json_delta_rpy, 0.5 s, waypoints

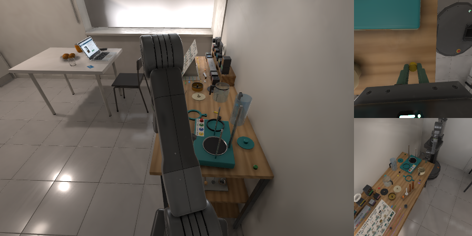R 469 106 58, 0 0 -100, -99 -10 0, 21. Base. Camera -85 14 780, 76 12 -64, 15 -99 0

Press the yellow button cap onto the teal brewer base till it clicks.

{"arm": {"position": {"x": 134.0, "y": -95.5, "z": 36.6}, "rotation": {"roll": 0.0, "pitch": 0.1, "yaw": -3.2}, "grip": 0.00}}
